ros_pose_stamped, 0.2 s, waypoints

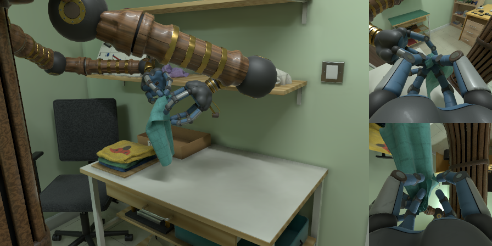R 550 -96 309, -60 60 -53, -77 -23 60, 49, tips 0 -34 179, 34 0 179, 0 34 179, -31 -2 178. L 572 -45 371, -50 -80 -34, -76 22 61, 9, tips 0 18 175, 12 2 173, -2 -11 172, -10 1 172. Base. Camera -358 -874 617, 76 59 -28, 61 -79 -4
right_pose: {position: {x: 0.5500, y: -0.0963, z: 0.3090}, orientation: {x: -0.618, y: 0.619, z: 0.485, w: 0.002}}
right_gripper: {position: 0.0487}
right_thumb: {thumb_x: 0.0000, thumb_y: -0.0340, thumb_z: 0.1789}
right_index: {index_x: 0.0340, index_y: 0.0001, index_z: 0.1791}
right_middle: {middle_x: 0.0000, middle_y: 0.0343, middle_z: 0.1790}
right_ring: {ring_x: -0.0308, ring_y: -0.0016, ring_z: 0.1783}
left_pose: {position: {x: 0.5722, y: -0.0454, z: 0.3711}, orientation: {x: 0.616, y: -0.537, z: 0.088, w: 0.569}}
left_gripper: {position: 0.0089}
left_thumb: {thumb_x: 0.0000, thumb_y: 0.0178, thumb_z: 0.1749}
left_index: {index_x: 0.0119, index_y: 0.0025, index_z: 0.1727}
left_middle: {middle_x: -0.0018, middle_y: -0.0107, middle_z: 0.1721}
left_ring: {ring_x: -0.0098, ring_y: 0.0008, ring_z: 0.1719}
base: {forward: 0.0000, left: 0.0000, turn_left: 0.000}

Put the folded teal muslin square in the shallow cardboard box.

right_pose: {position: {x: 0.5460, y: -0.0948, z: 0.3093}, orientation: {x: -0.620, y: 0.617, z: 0.484, w: 0.000}}
right_gripper: {position: 0.0485}
right_thumb: {thumb_x: 0.0000, thumb_y: -0.0341, thumb_z: 0.1789}
right_index: {index_x: 0.0333, index_y: 0.0001, index_z: 0.1790}
right_ring: {ring_x: -0.0350, ring_y: 0.0005, ring_z: 0.1787}
left_pose: {position: {x: 0.5730, y: -0.0465, z: 0.3706}, orientation: {x: 0.617, y: -0.537, z: 0.088, w: 0.569}}
left_gripper: {position: 0.0000}
left_thumb: {thumb_x: 0.0000, thumb_y: 0.0027, thumb_z: 0.1656}
left_index: {index_x: -0.0092, index_y: 0.0004, index_z: 0.1584}
left_middle: {middle_x: 0.0005, middle_y: 0.0092, middle_z: 0.1588}
left_ring: {ring_x: 0.0084, ring_y: -0.0003, ring_z: 0.1587}
